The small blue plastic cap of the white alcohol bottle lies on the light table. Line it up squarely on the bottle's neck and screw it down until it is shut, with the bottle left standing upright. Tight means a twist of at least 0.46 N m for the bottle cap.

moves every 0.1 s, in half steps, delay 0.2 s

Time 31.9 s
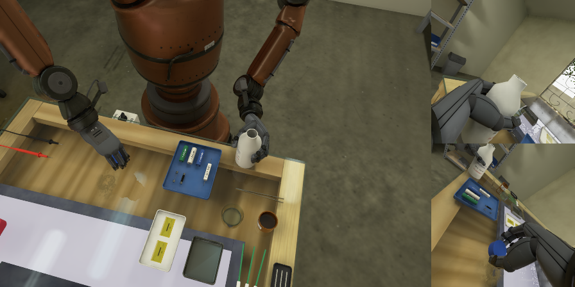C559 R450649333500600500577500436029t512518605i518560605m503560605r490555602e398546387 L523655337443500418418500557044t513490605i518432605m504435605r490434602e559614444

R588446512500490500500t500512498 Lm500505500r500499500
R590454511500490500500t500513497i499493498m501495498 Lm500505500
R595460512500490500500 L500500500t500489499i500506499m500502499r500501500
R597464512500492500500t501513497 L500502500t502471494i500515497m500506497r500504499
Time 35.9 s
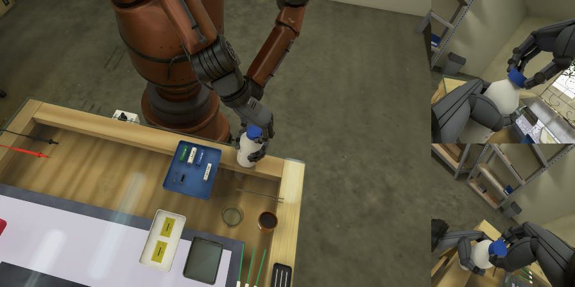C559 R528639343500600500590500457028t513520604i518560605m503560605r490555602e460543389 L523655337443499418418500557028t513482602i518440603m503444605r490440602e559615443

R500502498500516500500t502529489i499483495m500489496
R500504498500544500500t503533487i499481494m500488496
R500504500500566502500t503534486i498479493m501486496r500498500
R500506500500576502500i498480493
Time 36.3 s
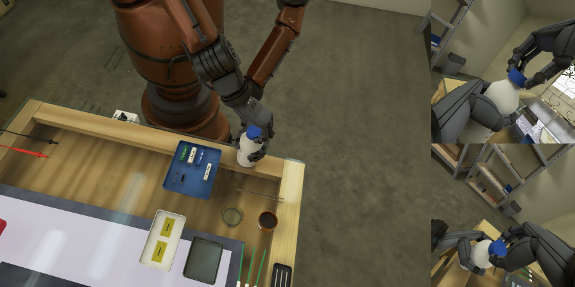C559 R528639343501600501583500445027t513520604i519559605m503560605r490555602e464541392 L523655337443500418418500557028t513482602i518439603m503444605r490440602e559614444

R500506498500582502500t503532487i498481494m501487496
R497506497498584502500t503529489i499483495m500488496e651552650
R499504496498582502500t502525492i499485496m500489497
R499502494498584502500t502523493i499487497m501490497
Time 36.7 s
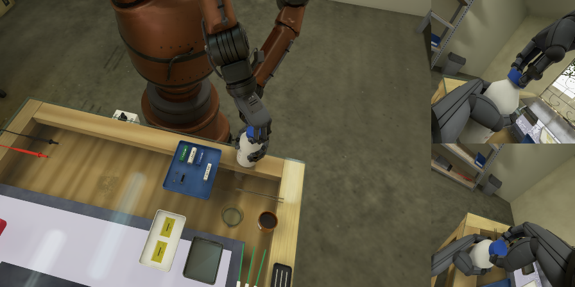C559 R528640343500600501540501408027t512520604i518559605m503560605r490553602e490544416 L523655337443500418418500557028t513482602i518440603m503444605r490440602e559615443

R501500496498588500500t501521494i499488497m501491497
R501500496498592500500t501520494i499489497
R501502496498596500500t501519495i499490498m500492498
R499502496498588502500t502518495i499491498
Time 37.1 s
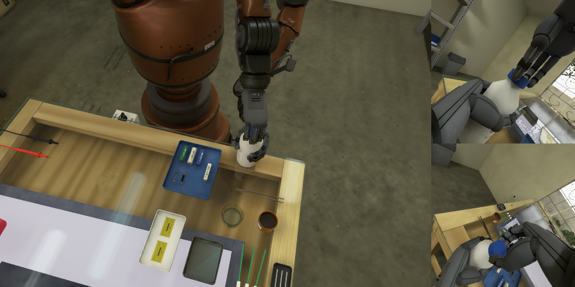C559 R528640342501600501478501402028t512519605i518559605m503559605r490553602e508571436 L523655337443500418418500557028t513482602i518440603m503444605r490440602e559615443

R498502498498574502500t503519495 L498508502
R498502498498548500500m501492497
R498500498500522500500t503521494i499490497m501491497
Rt503523493i499488497
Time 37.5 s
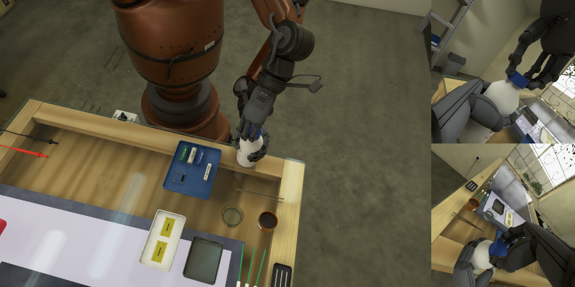C559 R528640342500600500434500425028t512519604i518559605m503559606r490553602e507582428 L523655337443500418418500557028t513482602i518440603m503444605r490440602e559614444

R500500498t503522494i499489497
Rt503518495i499491498m501492497
R500502498500498500500t501509498i500496499m500496499
R500502498500494500500t500499500i500501500m500501500
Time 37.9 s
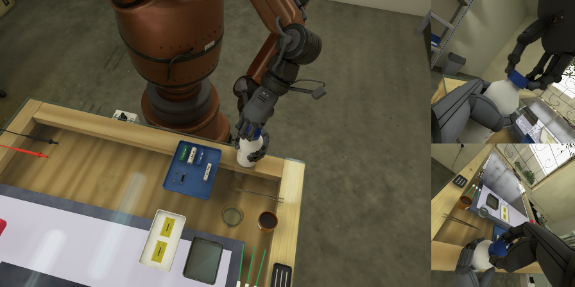C559 R528640342500600500430500429028t512519604i518559605m503559605r490553602e507583427 L523655337443500418418500557028t513482602i518440603m503444605r490440602e559614444

R500502500500494500500t500498500i500503500m500503500r500503500
R500504500500494500500t500496500i500504500m500505500r500505500
R498504500500486500500t500491500i500510500m500510500r500514500 Li499521495m501515492r500508497
R500502500500474500500t500491500i500508500m500508500
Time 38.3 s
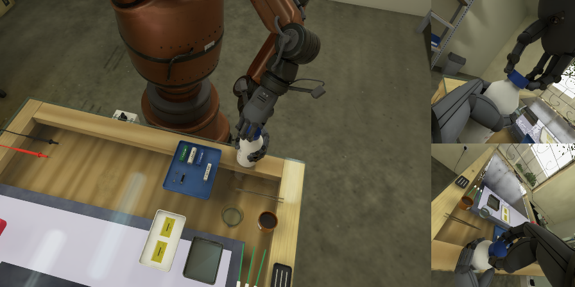C559 R528640342500600500433500426033t512516604i518561605m503562605r490555602e507582428 L523655337443500418418500557028t513482602i518440603m503444605r490440602e559615444

R502500500500450500500t500495500m500505500r500511500e508478539
R502500500500422500500m500501500
R500500500500408500500t501501500
R498500500500410500500
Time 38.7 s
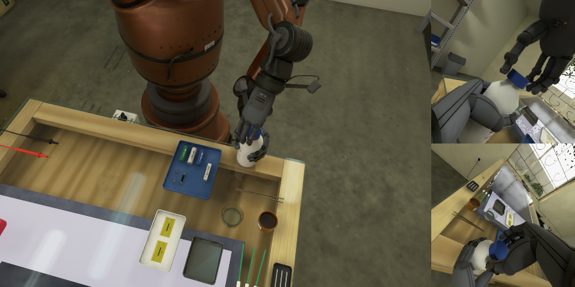C559 R528641342500600500464500407048t512508604i518569605m503570606r490568602e509576435 L523655337443499418418500557028t513482602i517439603m503445604r489440601e559614444

R498502498500416500500
R498504498500420500500
R500504500500422502500
R502498502500422500500
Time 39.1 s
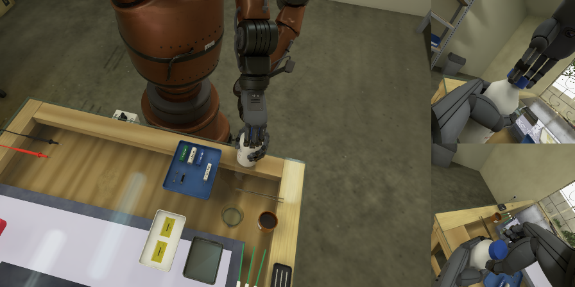C559 R528641342500600501518501402048t513509605i518569605m503569606r490569602e497550423 L523655337443499418418501557028t513482602i517439603m503445604r489440601e559615444

R504496501500420498500
R503494497500420498500
R502496498500426500500
R500498498500438500500
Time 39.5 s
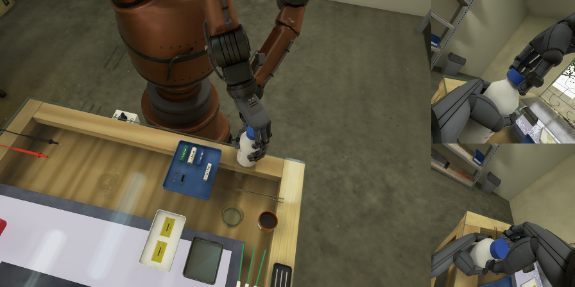C559 R528641343500600500574500433047t513509605i518569605m503569606r490569602e470541396 L523655337443500418418501557028t513482602i517439603m503445604r489440601e559614444

R500500498502462498500 Lt499464487
hold
hold
hold
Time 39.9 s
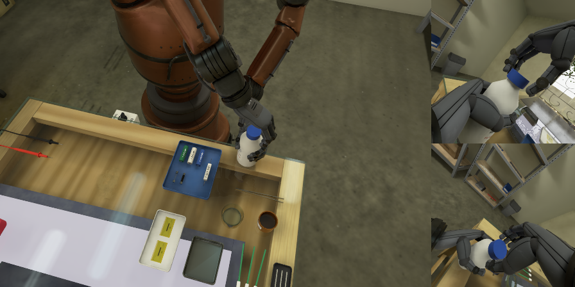C559 R528640342500600500590500457047t513509605i518569605m503569606r490569602e459544387 L523655337443500418418501557028t512482602i517439603m503445604r489440601e559614444

hold
hold
R500502500
R500504500
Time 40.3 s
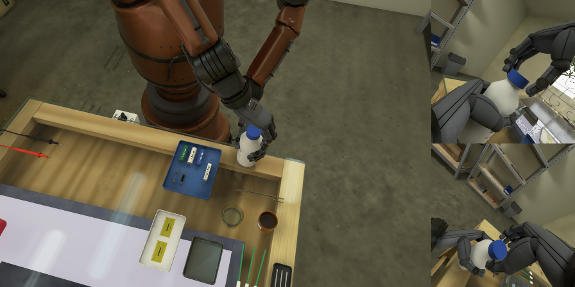C559 R528640343500600500590500457047t513509605i518569605m503569606r490569602e459544387 L523655337443499418418500557028t512482602i517440603m503445604r489440601e559614444

hold
hold
hold
R500500500500502502500t500512500i500488500m500488500r500488500
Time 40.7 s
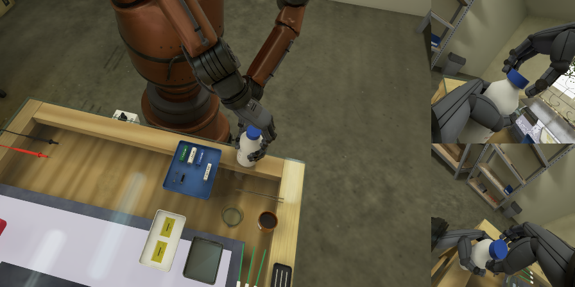C559 R528641343500600500590500457047t513509605i518569605m503569606r490569602e459545387 L523655337443499418418500557028t512482602i517440603m503445604r489440601e559614444

R500500500500504502500
R502498502500506500500t500512500i500488500m500488500r500489500
R502498502500506500500t500505499i500497499m500499499
R500500500500506500500t502521494i499489497m501496498
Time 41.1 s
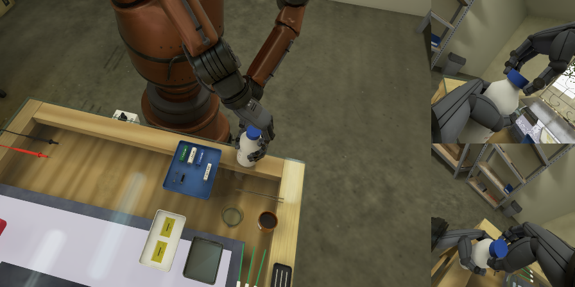C559 R528641343500600500589500455030t512517605i518560606m503559606r490558603e460544388 L523655337443499418418500557028t512482602i517440603m503445604r489440601e559614444

R500500500500508500500t505535485i499481493m501492496
R502500500500522500500t504530489i499483495
R502500500500542500500t504531488i499480494m500489496r500497500
R502502500500562500500t505534486i499477493m500487496
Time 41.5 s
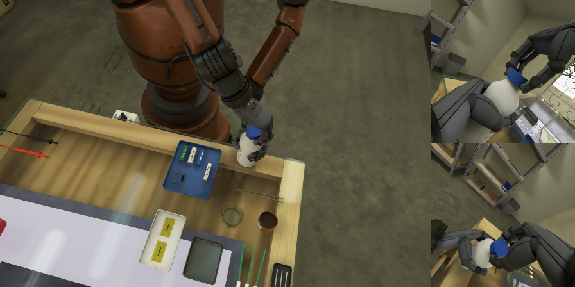C559 R528641343500600501586501450027t512520604i518560605m503560605r490556603e463543390 L524655337443499418418500557028t512482602i517440603m503445604r489440601e559614444

R502506500500574502500t505536484i499476492
R500506498498580502500i499477492
R499506496498580502500t505532487i499480494m501489497
R499506494498580500500t504528489i499482494m501491497e632608648
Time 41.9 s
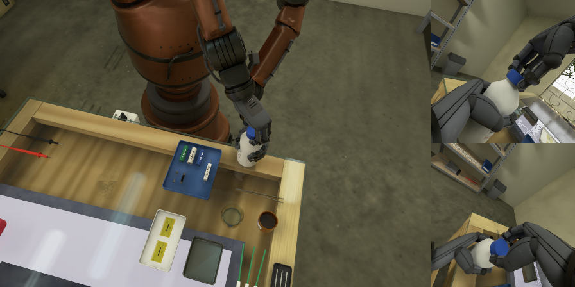C559 R528641343500600501549501413026t512520604i518559605m502559605r490553603e485542410 L524655337443499418418500557028t512482602i517440603m503445604r489440601e559614444

R499504494498584500500t504525491i499484495
R499502496498590502500t503523493i499486496m501493498
R502502498498594502500t503522493m501494498
R502504498498596502500i499487497
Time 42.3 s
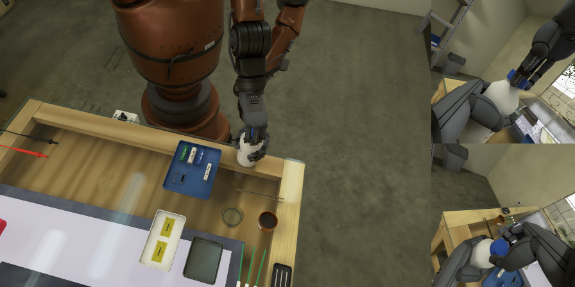C559 R528642343500600501490501401027t512519604i518559605m503558605r490553603e507568435 L523655337443499418418500557028t512482602i517439604m503445604r489440601e559615443

R500504498498584500500t503521494i499488497
R498502498498568500500t504522494i499487497
R498502498498540502500t505524493i499485496m500492498
R498502498500516502500t505525492
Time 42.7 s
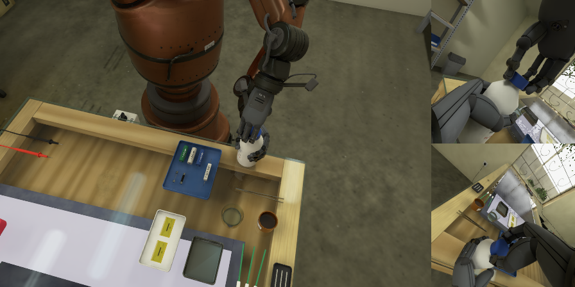C559 R528642342500600500439500420028t512519604i518559605m503559605r490553603e508583430 L524655337443499418418500557028t512482602i517440604m503445604r489440601e559615444

hold
Ri500484495
Rt503520494i500487497m501494498
R500502498500498500500t501508498i500495499m500498499
